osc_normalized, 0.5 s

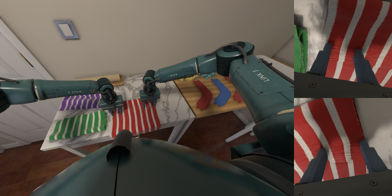R 473 -106 855, -1 0 -100, 2 -100 0, 58. L 456 98 855, 0 -1 -100, 5 -100 1, 40. Base. Head -11 49. Camera 105 -16 1352, 65 -13 -75, -20 -98 0

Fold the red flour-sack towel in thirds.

[0.029, -0.003, 0.137, 0.000, 0.000, 0.000, -0.06, 0.029, 0.003, 0.136, 0.000, 0.000, 0.000, 0.28, 0.000, 0.000, 0.000, 0.000, 0.000]
